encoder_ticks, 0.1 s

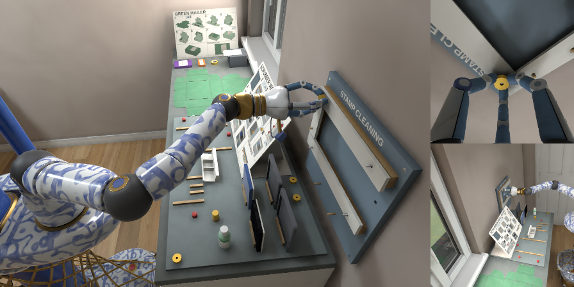R joints 37 79 95 89 15 -53 154, 820 64 396, 100 0 0, 0 94 -34, 19, tips 0 -18 146, 14 9 145, -14 11 146. Torso joints 592. Base. Camera 514 -517 801, 3 74 -67, 100 -8 -4
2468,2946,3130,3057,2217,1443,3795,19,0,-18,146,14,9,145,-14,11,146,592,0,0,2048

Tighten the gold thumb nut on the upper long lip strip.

2471,2901,3083,3059,2225,1454,3718,6,0,-19,146,15,9,145,-15,11,146,592,0,0,2048
